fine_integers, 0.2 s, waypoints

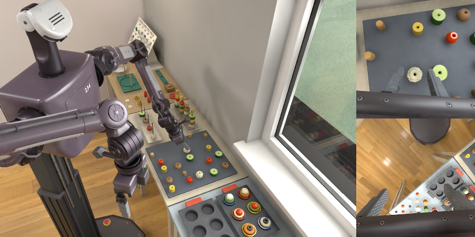R 388 -213 478, 0 0 -100, 0 100 0, 110. L 387 414 67, 46 19 -86, 38 -92 0, 45. Base. Camera 636 -639 1166, -21 73 -65, 96 27 0
38842,-21277,47818,-10,-31413,7,11000,38715,41415,6669,-28845,-5746,-7772,4544,0,0,0

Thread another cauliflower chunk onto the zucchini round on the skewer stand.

38940,-21260,47778,-10,-31413,0,11000,38736,41277,4370,-28850,-5748,-7770,4044,-1,-12,-2
